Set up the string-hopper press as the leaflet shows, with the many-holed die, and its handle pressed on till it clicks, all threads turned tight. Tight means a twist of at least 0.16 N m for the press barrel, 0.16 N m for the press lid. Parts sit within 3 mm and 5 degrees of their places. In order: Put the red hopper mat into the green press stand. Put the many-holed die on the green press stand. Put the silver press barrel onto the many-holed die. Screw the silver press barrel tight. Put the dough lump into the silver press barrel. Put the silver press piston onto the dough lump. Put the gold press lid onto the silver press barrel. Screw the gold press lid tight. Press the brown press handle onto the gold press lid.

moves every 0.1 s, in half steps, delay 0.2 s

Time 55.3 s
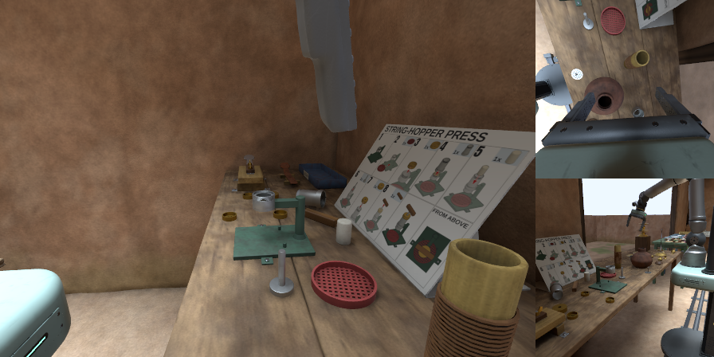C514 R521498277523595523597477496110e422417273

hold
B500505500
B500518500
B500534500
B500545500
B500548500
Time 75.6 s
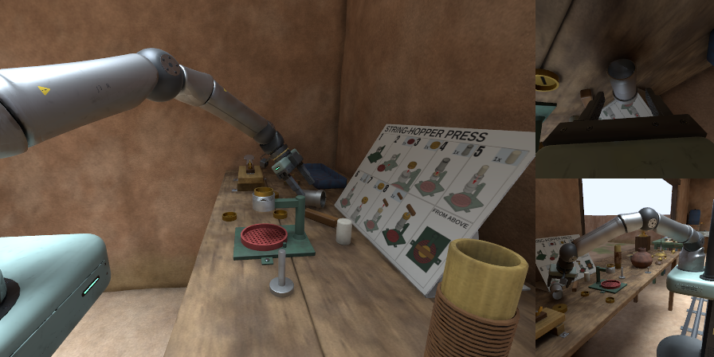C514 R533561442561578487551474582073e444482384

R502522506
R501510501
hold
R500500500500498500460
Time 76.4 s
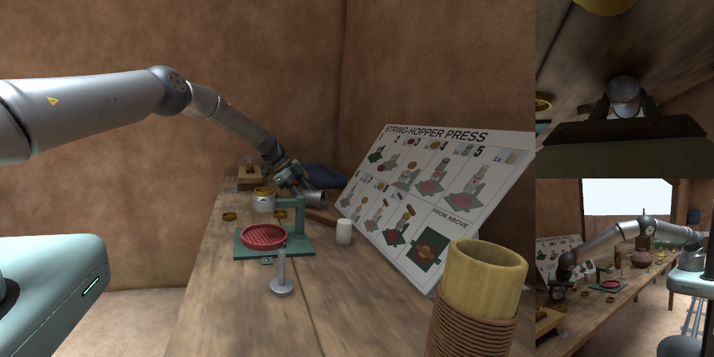C514 R534569444560579488550474582050e446488385

R500500500500500500490
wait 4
R499480499500498500500
R499462496500492503500
R496448490502474509500
R494446484503456516500
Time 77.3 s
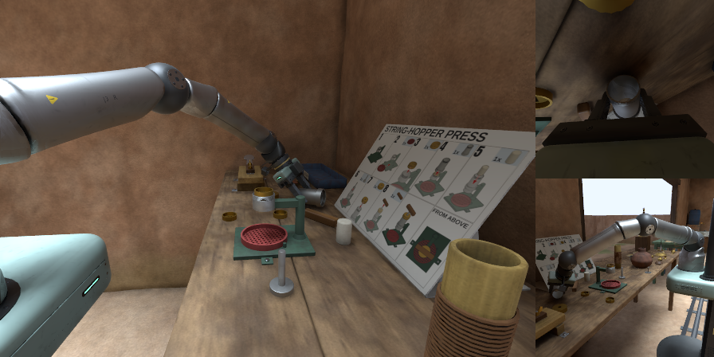C514 R534566444560579489549474583050e446487385

R487450479503444521500
R484462476503440524500
R485464474500436524500
R482460471496430525500
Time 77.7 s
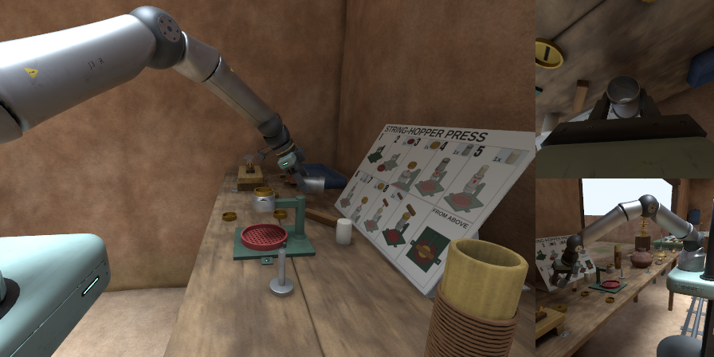C514 R532556440550586510521477595050e449467375

R478456466493424528500
R477454459490420528500
R474452453484416525500
R470454449480412523500
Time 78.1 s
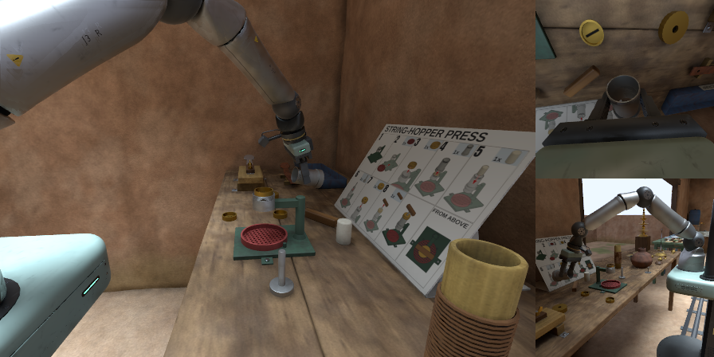C514 R527547433522594526472480594050e464454353

R469454444476408521500
R470454439473408518500
R468454437472408511500
R470456436471408507500
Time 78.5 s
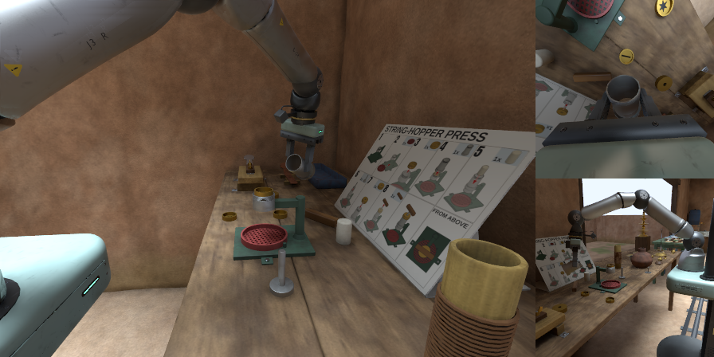C514 R520535420489599512416485552050e475456341

R471456435472408501500
R473458436472410498500e479472492
R472462439469412493500e471464488
R475472442470416487500
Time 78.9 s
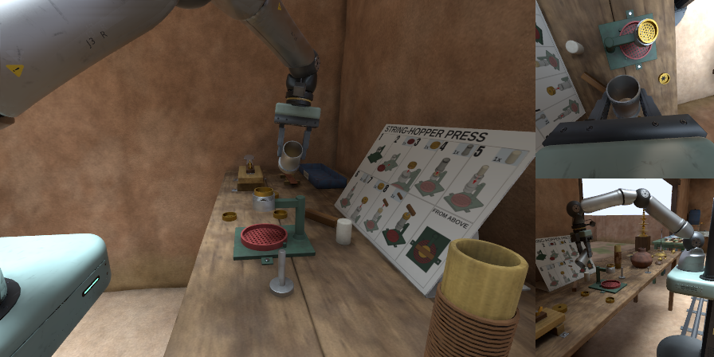C514 R514526407489598487401488497050e473454341

R478478448471424483500
R480484454474430477500
R481492461477436475500
R482496465480442475500
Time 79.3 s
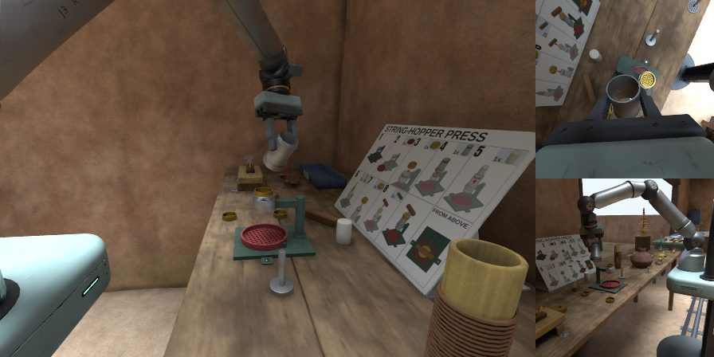C514 R509521395515593466419491442050e465444337

R485500471483448472500
R485504474486452469500
R482508476489456470500
R481512479491458468500
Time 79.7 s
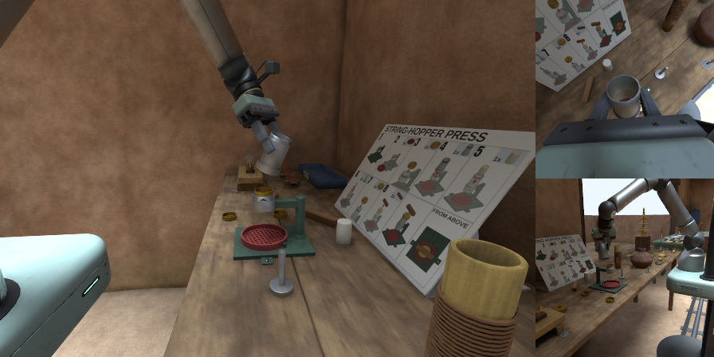C514 R505520388549581467450495414050e453433331

R481514482494458463500
R480516483496462463500
R484514488499472472500
R489510494500480482500
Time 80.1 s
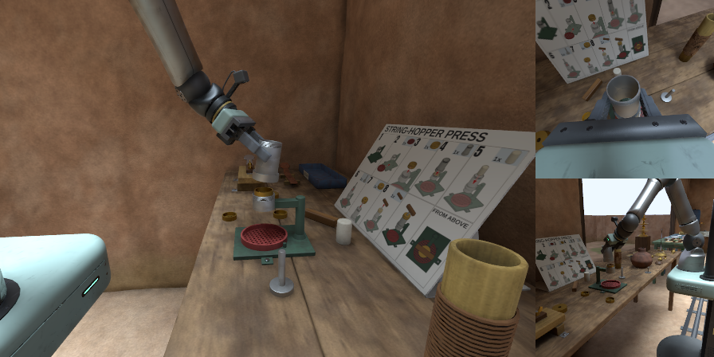C514 R501523383577562483480499402050e442427328

hold
hold
R500498500500500500500
hold
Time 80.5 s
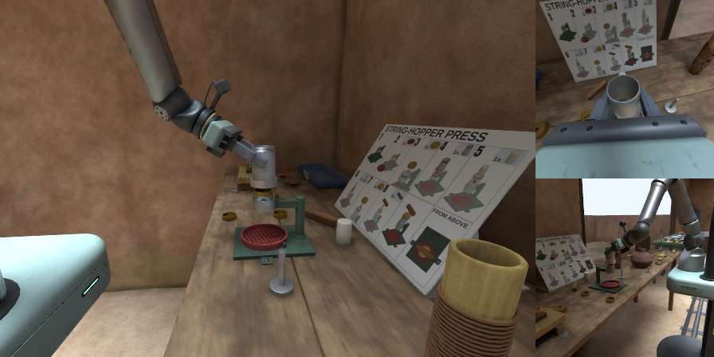C514 R499525382585553493492500400050e439426328

R500502500
R503510500
R501518499
R500518500
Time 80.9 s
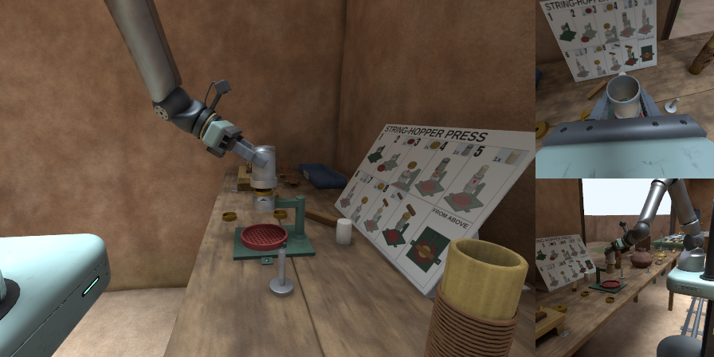C514 R499526382585553493492500400050e439426328

R499516501e518510508
R500514500
R501512499499502499500
R500506500500516497500
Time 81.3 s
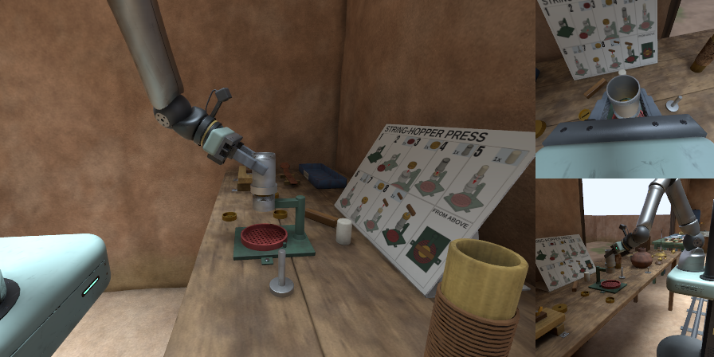C514 R499530382585553493492500400050e442427330

R499506499500530500500
R500508497501536501500
R499506496500536500500
R500506497499536501500
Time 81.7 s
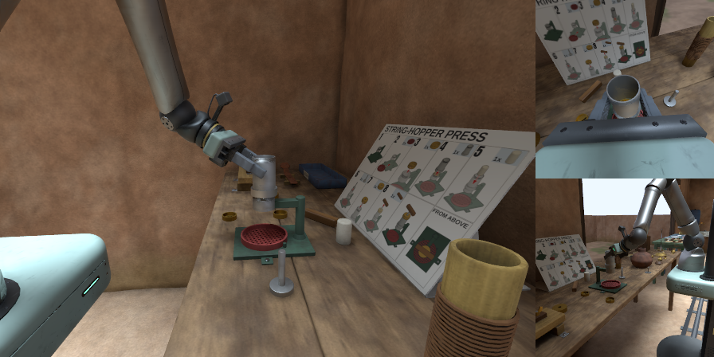C514 R499531382583552481477500403050e446430334

R502508496499536501500
R503508497499522501500
R501508499499508501500
hold
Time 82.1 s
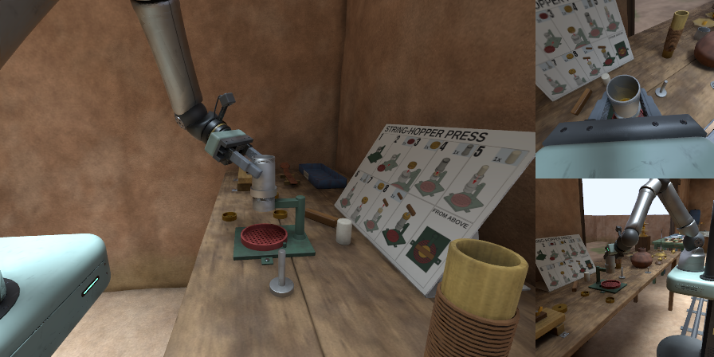C514 R499531382576552461453501412050e449435341

R503508497
hold
R503508497499498501500
R504506499499484501500
R504504499497470503500
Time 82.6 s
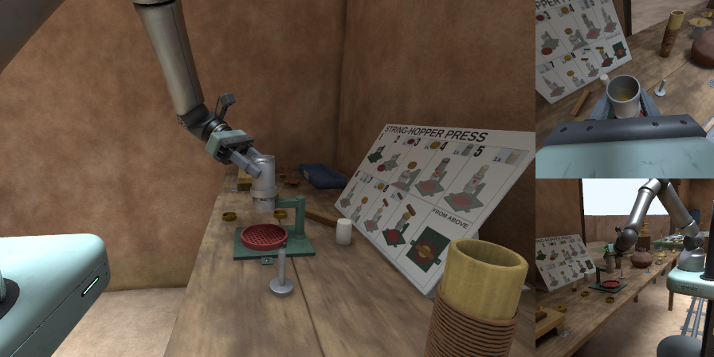C514 R499531382575552460452501412050e450436342

R503498500499464501500
R503498500499464501500
R500498503500460500500
R500498503500460500500
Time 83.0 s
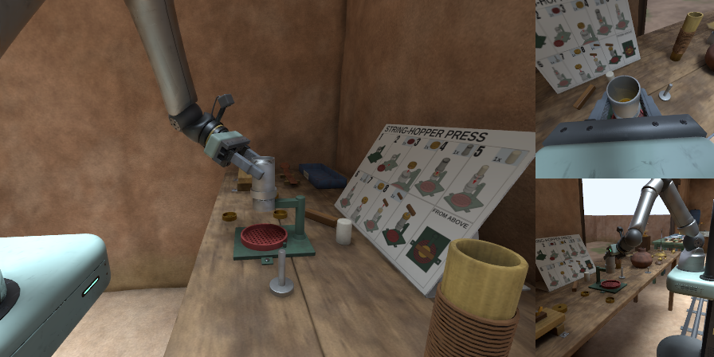C514 R499531382581552472468500405050e447433338

R496498501500484500500
R496498498500514500500
R497498497500532500500
R497500497500536500500
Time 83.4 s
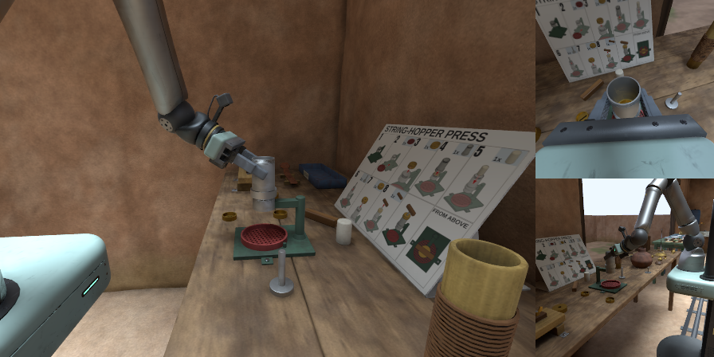C514 R500531382584552487485500401050e445430333

R496500498500536500500
R496502498500534500500
R496502498500520500500
R497502500500506500500
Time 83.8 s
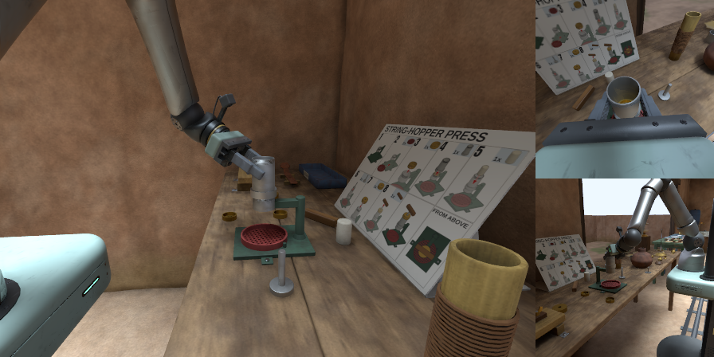C514 R500531381578552466460500408050e448434340

hold
hold
R500500500
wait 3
R500500500500500500528
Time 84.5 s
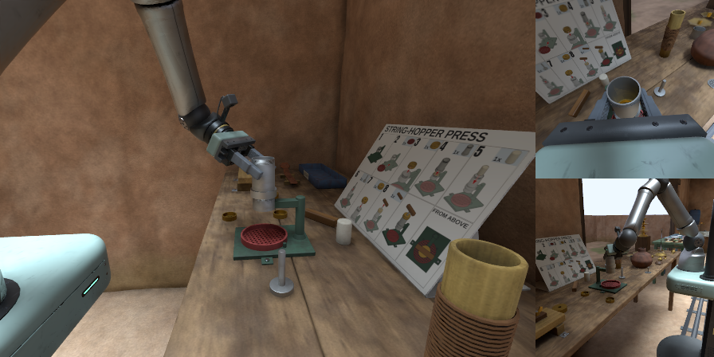C514 R499531381575552459452500412050e450436342

hold
hold
hold
hold
hold
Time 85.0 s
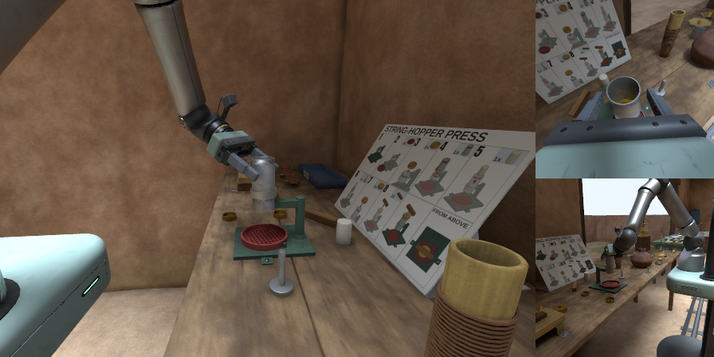C514 R499531381575552459452500412078e450436342

R499480501506492510500
R499458501511484522497
R500440500514476533500
R505434506514468543500
R509438508513460545500
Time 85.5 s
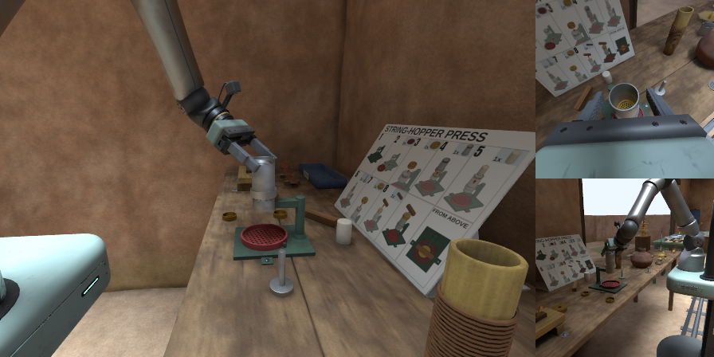C514 R499525381571563468459500409075e446431335

R513454512510454542500
R515476514506450543500
R513494512500444543500
R504518507496438544497
